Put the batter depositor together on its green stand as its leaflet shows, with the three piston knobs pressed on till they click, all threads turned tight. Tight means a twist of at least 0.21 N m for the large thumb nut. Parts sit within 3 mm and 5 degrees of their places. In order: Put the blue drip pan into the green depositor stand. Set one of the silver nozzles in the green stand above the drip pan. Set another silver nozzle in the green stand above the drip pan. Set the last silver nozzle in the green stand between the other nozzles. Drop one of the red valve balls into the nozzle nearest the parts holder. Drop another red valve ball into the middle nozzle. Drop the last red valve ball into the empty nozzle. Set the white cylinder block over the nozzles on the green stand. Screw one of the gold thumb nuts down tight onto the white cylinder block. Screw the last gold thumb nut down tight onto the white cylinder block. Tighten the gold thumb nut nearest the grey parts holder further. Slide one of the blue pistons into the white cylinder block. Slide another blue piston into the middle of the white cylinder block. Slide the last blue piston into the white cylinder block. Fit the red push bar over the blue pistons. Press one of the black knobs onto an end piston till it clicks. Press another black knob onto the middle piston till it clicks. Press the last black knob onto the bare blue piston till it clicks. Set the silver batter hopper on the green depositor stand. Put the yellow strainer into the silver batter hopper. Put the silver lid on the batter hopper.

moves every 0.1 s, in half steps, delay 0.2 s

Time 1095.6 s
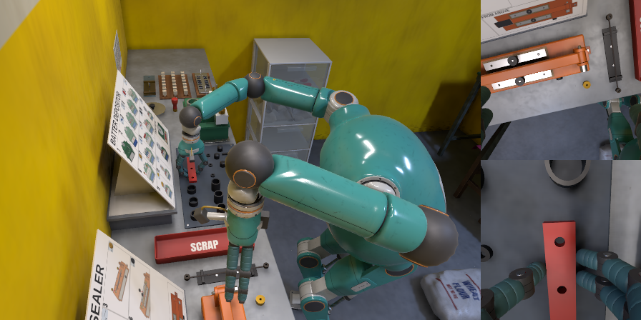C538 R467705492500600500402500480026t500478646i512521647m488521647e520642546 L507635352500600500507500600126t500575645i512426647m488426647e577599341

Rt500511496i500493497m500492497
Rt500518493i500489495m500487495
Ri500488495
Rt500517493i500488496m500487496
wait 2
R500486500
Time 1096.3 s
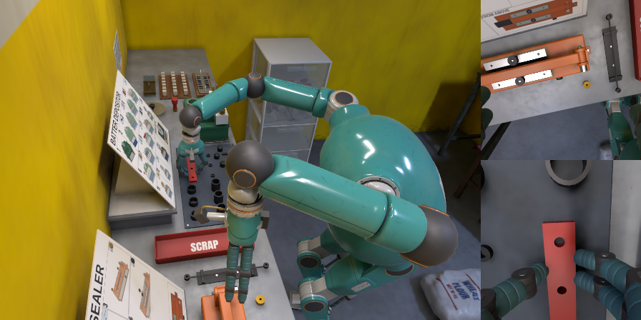C538 R468705492500600500402500480023t500480645i512520646m488519647e520642546 L507635352500600500507500600126t500575645i512426647m488426647e577599341

R500468503
R502456514
R506450530
R509444551
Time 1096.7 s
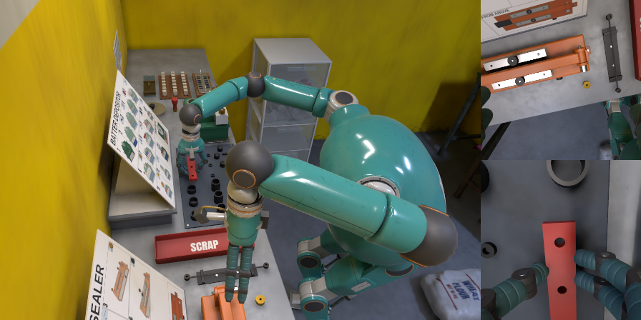C538 R468701493500600500402500479023t500480645i512520646m488520647e520640547 L507635352500600500507500600126t500575645i512426647m488426647e577599341

R513438567
R516434583
R519432594e540464561
R520434601501500499500e544466560
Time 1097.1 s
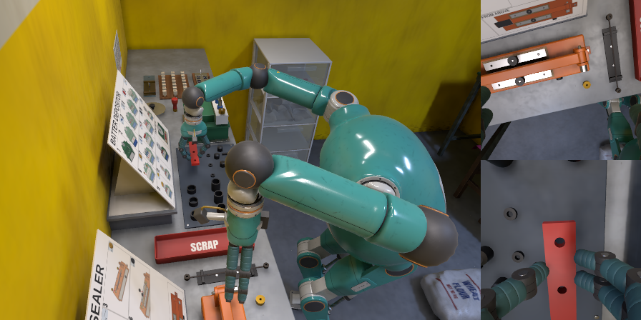C538 R470688505500600500402500479023t500480645i512520646m488520647e526634558 L507635352500600500507500600126t500575645i512426647m488426647e577599341

R520434601e547468554
R520436601
R520440604
R520442604
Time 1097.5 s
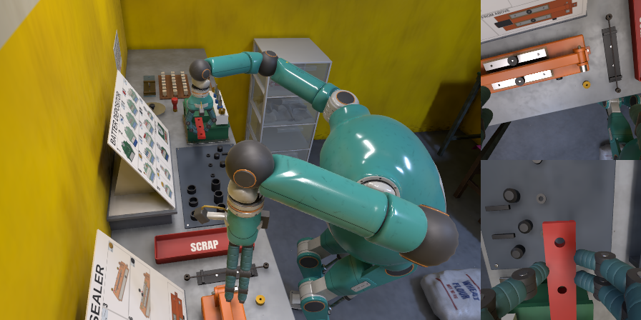C538 R474674527500600500402500479023t500480645i512520646m488520647e536627570 L507635352500600500507500600126t500575645i512426647m488426647e577599341

R520444604
R519450597
R518460587
R515470573
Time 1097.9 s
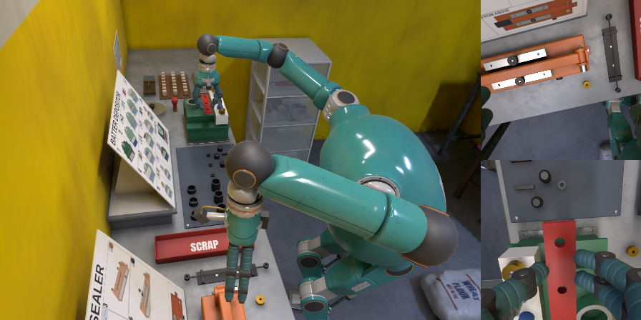C538 R478660552500600500402500479023t500480645i512520646m488520647e545624578 L507635352500600500507500600126t500575645i512426647m488426647e577599341

R512480560e522488512
R508494544500498500500
R506506530
R503508519501500499500
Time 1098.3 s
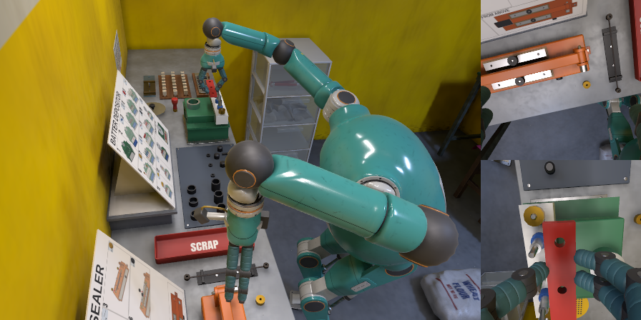C538 R481656564500600500402500479023t500480645i512520646m488520647e550622581 L507636352500600500507500600126t500575645i512426647m488426647e577599341

hold
hold
hold
R501500499t500516494m500486495
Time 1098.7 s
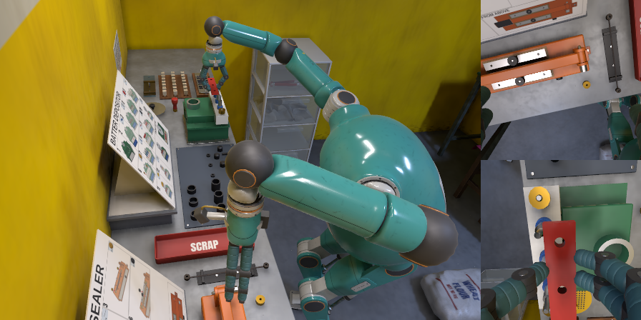C538 R481657568500600501402500478023t500480645i512520646m488520647e551622582 L507635352500600500507500600126t500575645i512426647m488426647e577599341

R506502500
R508502500
R510504502501500501500
R510504502
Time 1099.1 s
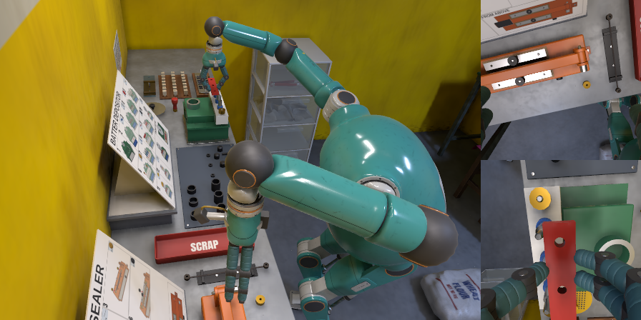C538 R482657568500600501402500479023t500480645i512520646m488520647e552622583 L507635352500600500507500600126t500575645i512426647m488426647e577599341

R508502503
R507502502
R508504500501500501500
R508504500
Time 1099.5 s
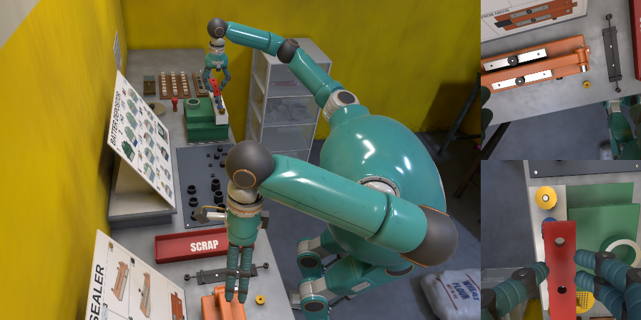C538 R484658568500600501402500478023t500480645i512520646m488520647e554623584 L507635352500600500507500600126t500575645i512426647m488426647e577599341

R510502502
R510502502500498500500
R508502500
R506504500501500501500
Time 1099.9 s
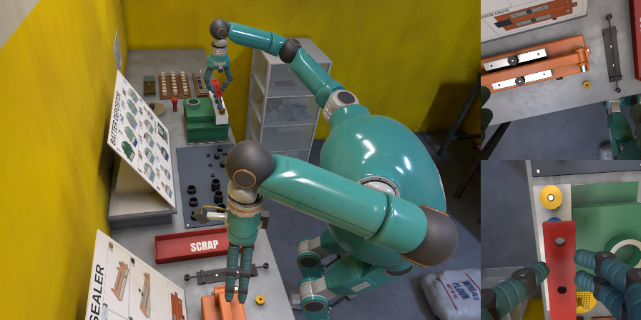C538 R486659568499600502402499478023t500480645i512520646m488520647e556623586 L507635352500600500507500600126t500575645i512426647m488426647e577599341

R504508502
R501512501
R500512500
R500510500
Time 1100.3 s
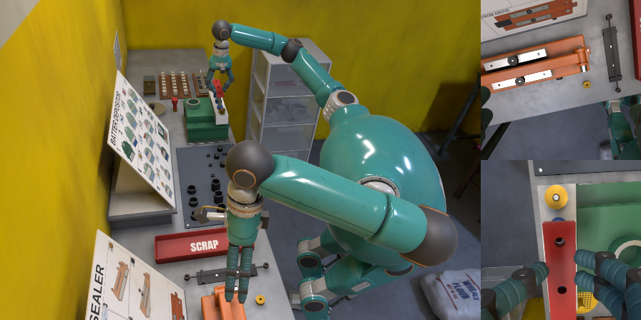C538 R487660569498600503402499478023t500480645i512520646m488520647e557623587 L507635352500600500507500600126t500575645i512426647m488426647e577599341

R500510500
R500510500
R500510500
R500510500
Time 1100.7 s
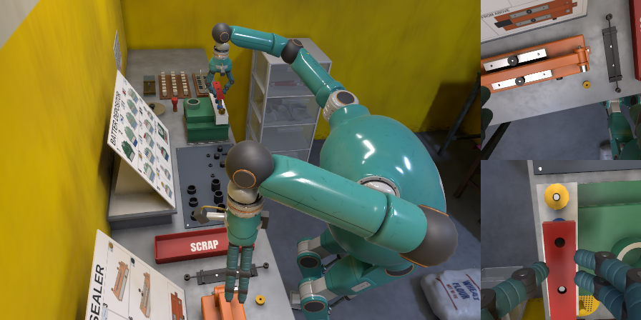C538 R487663569498600503402499478023t500480645i512520646m488520647e558624587 L507635352500600500507500600126t500575645i512426647m488426647e577599341

R500510500
R500510500
R500508500
R500506500
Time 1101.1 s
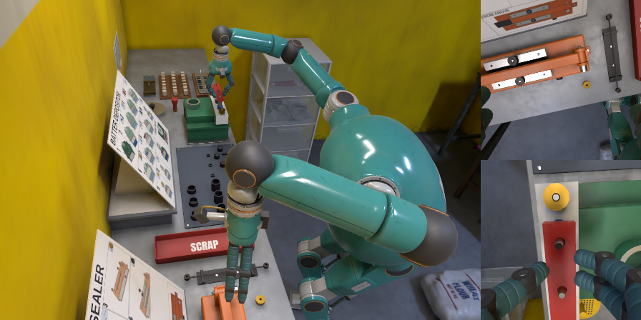C538 R487665569498600503402499478023t500480645i512520646m488520647e558625588 L507635352500600500507500600126t500575645i512426647m488426647e577599341

R500504500
R500506500
hold
R500500500
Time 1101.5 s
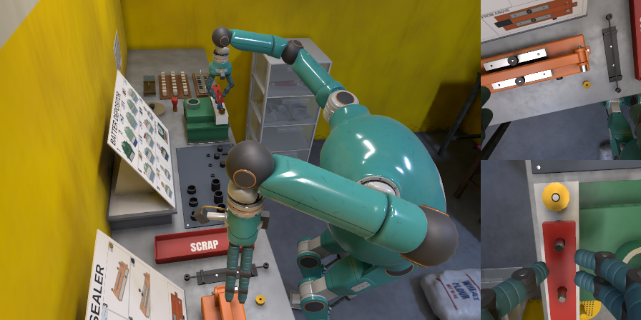C538 R487666569498600503402499478023t500480645i512520646m488520647e558625588 L507635352500600500507500600126t500575645i512426647m488426647e577599341

hold
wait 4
Rt500509497i500493498m500492497
Rt500501500i500499500m500499500
Rt500499500i500501500m500501500
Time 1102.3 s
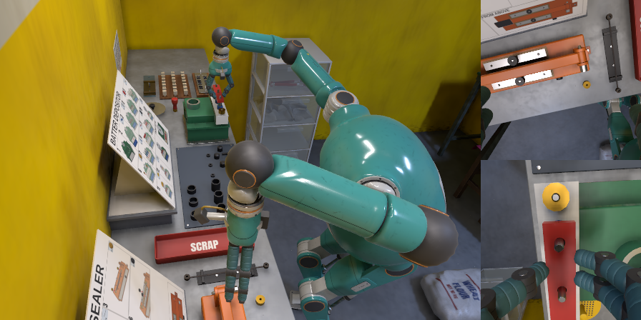C538 R487665569498600503402499478023t500480645i512520646m488520647e558625588 L507635352500600500507500600126t500575645i512426647m488426647e577599341

Rt500498500i500503500m500503500
Rt500497500i500504500m500504500
Rt500496500i500504500m500504500
Ri500502500
Ri500501500
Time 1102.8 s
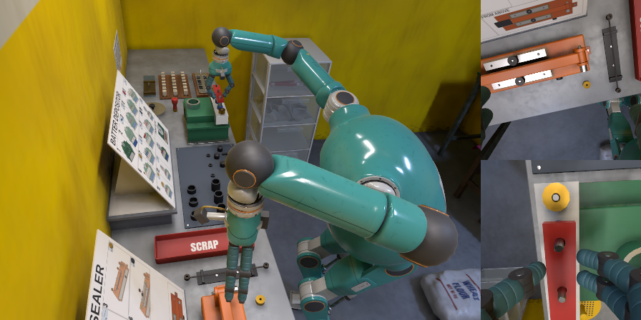C538 R487666569498600503402499478032t500475646i512525646m488524647e558625588 L507635352500600500507500600126t500575645i512426647m488426647e577599341

hold
Rt500499500
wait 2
R500488500
R500468500
R500458489
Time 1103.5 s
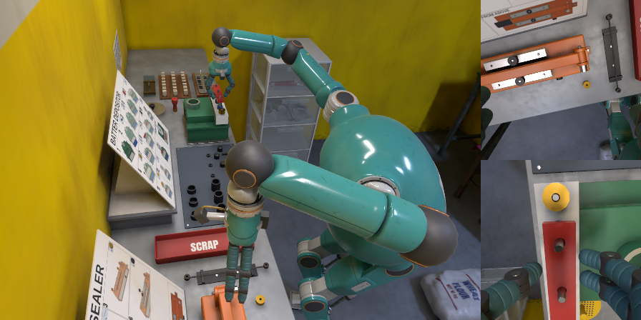C538 R487665569498600503402499478035t500473646i512525646m488525647e558625587 L507635352500600500507500600126t500575645i512426647m488426647e577599341

R503462462
R506484432500498497500
R508522408
R510558398499498499500
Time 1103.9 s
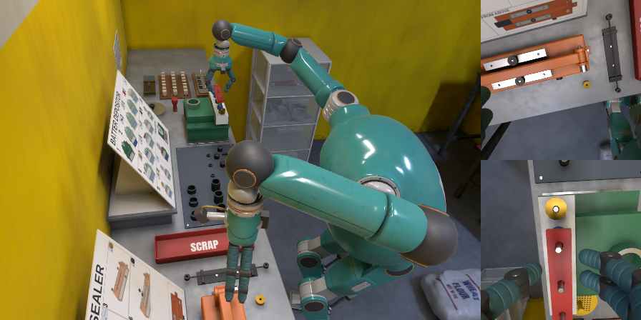C538 R488658561499600503403499477035t500473646i512525646m488525647e555623585 L507635352500600500507500600126t500575645i512426647m488426647e577599341

R510578401497498500500e478516491
R509584413497498500500e476518489
R509586430499498499500e478522491
R505584449499498499500
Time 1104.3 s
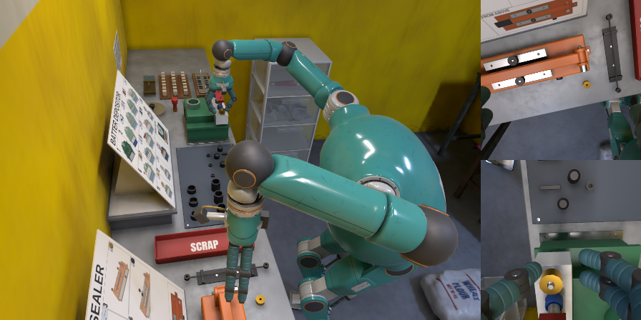C538 R490675538500600502403500476035t500473646i512525646m488525647e550626583 L507636352500600500507500600126t500575645i512426647m488426647e577599341

R503572468497498500500
R502560482
R502546493
R500532497
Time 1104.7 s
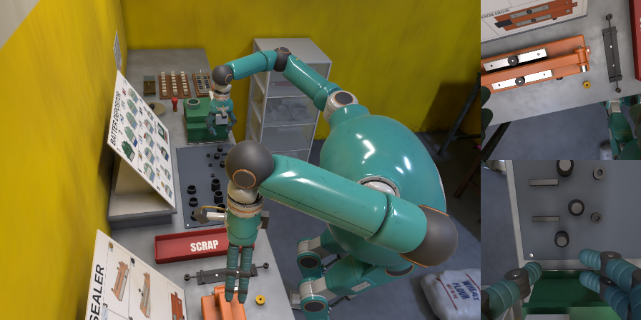C538 R491689532500600501403501475035t500473646i512525646m488525647e546632582 L507635352500600500507500600126t500575645i512426647m488426647e577599341

hold
hold
hold
R500504500t500503499i500499500m500498499
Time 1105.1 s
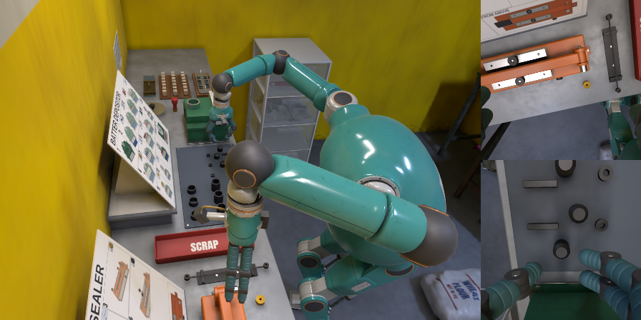C538 R491693531500600501403500475035t500473646i512525646m488525647e546634582 L507635352500600500507500600126t500575645i512426647m488426647e577599341

R500510500499500499500t500508498i500495499m500494498
R500512500t500503499i500498499m500497499
R500510500t500508498i500494499m500494499
R501512499t500498501i500500501m500501501
R501514499i500501501
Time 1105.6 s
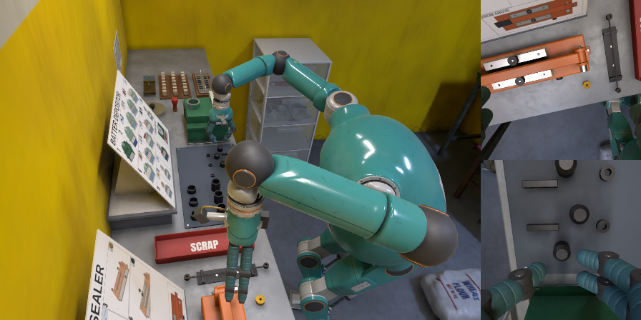C538 R491695531501600500403501475026t500479644i512522646m488521646e546635582 L507635352500600500507500600126t500575645i512426647m488426647e577599341

R501518501
R501524501
R500526500
R500524500
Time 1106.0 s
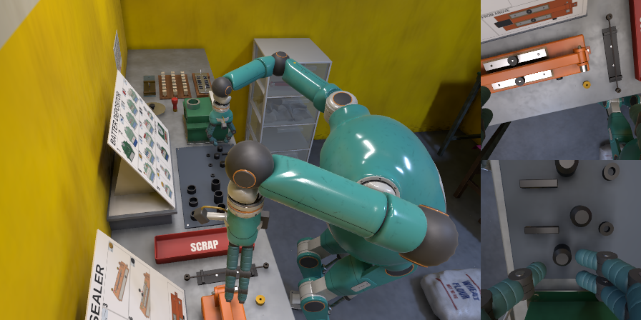C538 R491698531501600500403501475028t500477645i512522647m488522646e546636582 L507635352500600500507500600126t500575645i512426647m488426647e577599341

R500520500
R500518500
R500510500
hold
